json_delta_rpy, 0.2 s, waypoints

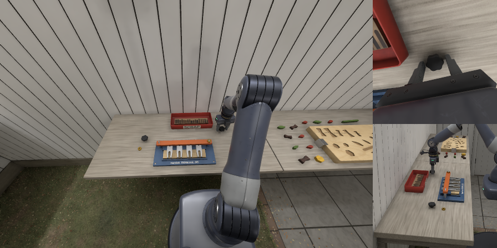R 548 -112 19, 0 0 -100, 12 -99 0, 54. Base. Camera 20 150 673, 66 -2 -75, -4 -100 0

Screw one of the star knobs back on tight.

{"arm": {"position": {"x": 0.2, "y": 0.2, "z": 0.3}, "rotation": {"roll": 0.0, "pitch": 0.0, "yaw": 0.4}, "grip": 0.14}}
